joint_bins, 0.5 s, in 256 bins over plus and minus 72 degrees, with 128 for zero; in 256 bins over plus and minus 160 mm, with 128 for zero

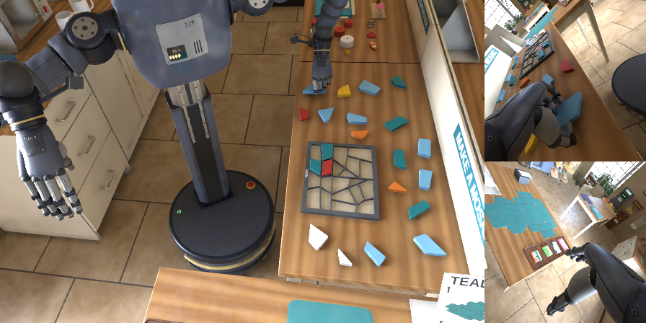R joints 59 68 -27 120 -109 97 -142, 481 -336 405, 0 0 -100, 100 0 0, 96, tips 15 -12 123, 21 106 124, 4 106 125, -13 107 122, -28 104 102. L joints 17 97 -127 103 -109 -53 161, 35 471 10, 1 -1 -100, -89 45 -1, 23, tips 16 -20 107, 17 -72 107, 6 -44 66, -10 -40 59, -21 -40 53. Torso joints 834. Base. Camera 1034 -128 978, -62 17 -76, 36 93 -9

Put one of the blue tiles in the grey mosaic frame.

128 128 128 128 128 128 128 255 128 128 128 128 128 128 128 128 128 128 128 128 128 128 128 94 142 178 136 70 160 130 21 128 128 128 128 128 128 128 128 127 128 127 127 128 127 126 129 128 128 128
